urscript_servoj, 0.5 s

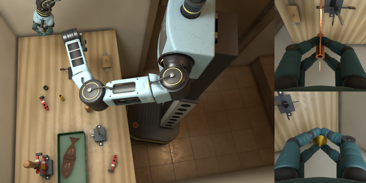R joints 88 5 -106 41 -85 61 -151, 672 -67 312, 28 8 -96, 95 12 29, 0, tips 20 -5 129, 19 7 130, -19 8 130, -19 -8 130. L joints 71 17 -91 79 -103 61 79, 506 -39 246, 9 -33 -94, 96 28 -1, 0, tips 19 6 130, 19 -6 130, -19 -6 131, -19 6 131. Torso joints 916. Base. Camera 208 555 1300, -2 -36 -93, -99 -13 8
servoj([1.5286, 0.0853, -1.8497, 0.7070, -1.4856, 1.0729, -2.6322]) # right
rq_move(255) # right
set_thumb([0.020, -0.005, 0.129]) # right
set_index([0.019, 0.007, 0.130]) # right
set_middle([-0.019, 0.008, 0.130]) # right
set_ring([-0.019, -0.008, 0.130]) # right
servoj([1.2306, 0.2950, -1.5809, 1.3787, -1.8009, 1.0609, 1.3703]) # left
rq_move(255) # left
set_thumb([0.019, 0.006, 0.130]) # left
set_index([0.019, -0.006, 0.130]) # left
set_middle([-0.019, -0.006, 0.131]) # left
set_ring([-0.019, 0.006, 0.131]) # left
set_torso([0.916])
set_base([0.000, 0.000, 0.0000])

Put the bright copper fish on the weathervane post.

servoj([1.5316, 0.0903, -1.8507, 0.7174, -1.4870, 1.0728, -2.6266]) # right
rq_move(254) # right
set_thumb([0.019, 0.003, 0.125]) # right
set_index([0.019, -0.010, 0.121]) # right
set_middle([-0.019, -0.007, 0.122]) # right
set_ring([-0.019, 0.010, 0.121]) # right
servoj([1.2335, 0.2878, -1.5388, 1.1837, -1.7153, 1.0668, 1.1605]) # left
set_thumb([0.019, -0.011, 0.119]) # left
set_index([0.019, 0.022, 0.112]) # left
set_middle([-0.019, 0.024, 0.110]) # left
set_ring([-0.019, -0.024, 0.110]) # left
